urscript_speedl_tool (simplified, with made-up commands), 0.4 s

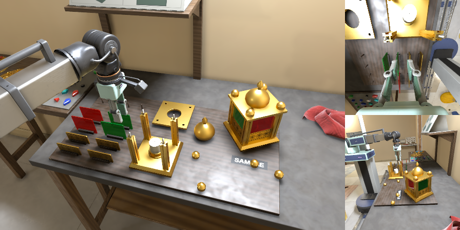R -192 502 569, 1 100 0, -29 0 -96, 24. Camera 659, -4 67 74, 100 6 0

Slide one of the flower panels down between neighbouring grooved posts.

speedl(in_tool([-0.116, 0.052, 0.142, 0.00, 0.00, 0.00]), a=5)
rq_move(192)
